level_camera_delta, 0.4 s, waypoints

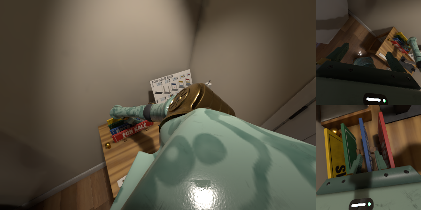R -153 660 532, 52 79 32, 52 1 -85, 37. L -419 195 -166, -30 85 44, 56 -21 80, 110. Base. Head -70 43. Camera 738, 0 68 73, 100 0 0

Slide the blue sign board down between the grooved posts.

R500503500500500500463 L500500500 B500500500
